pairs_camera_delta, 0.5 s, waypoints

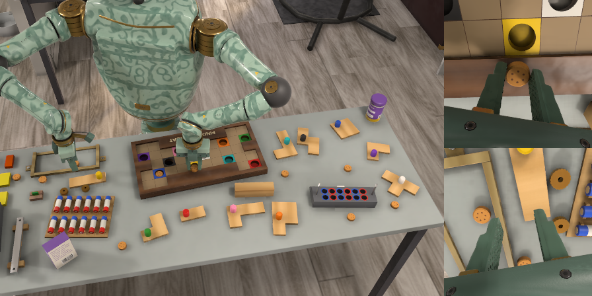R -515 52 1590, 0 65 76, 25 74 -62, 36. L -97 63 1608, 0 66 75, 100 1 -1, 27. Base. Camera 2195, 1 -65 -76

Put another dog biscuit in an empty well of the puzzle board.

R: position x=-127 y=+1 z=+1 rotation rx=-0.1 ry=-0.2 rz=+0.2 | L: position x=-3 y=-23 z=+21 rotation rx=+0.3 ry=+0.2 rz=+0.5 grip=-1 | base forward=+0 left=+0 turn_left=+0.0
